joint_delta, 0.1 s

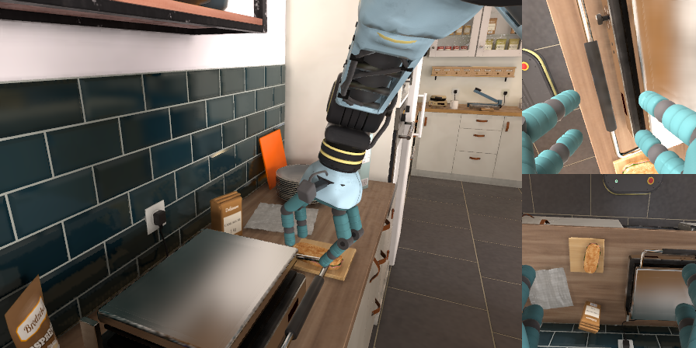R joints -30 135 66 106 -46 100 146, 372 -177 555, 0 0 -100, 0 100 0, 112, tips 19 -66 131, 19 66 131, -19 66 131, -19 -66 131. L joints 117 32 -127 116 -92 58 65, 450 111 266, 22 -1 -98, 94 -27 21, 45, tips 19 31 131, 19 -30 131, -19 -30 131, -19 31 131. Torso joints 815. Camera 342 596 540, 36 -88 -31, -93 -37 -1

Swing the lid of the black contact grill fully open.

L422453484486383465695501t500500499i500500500m500500500r500500500
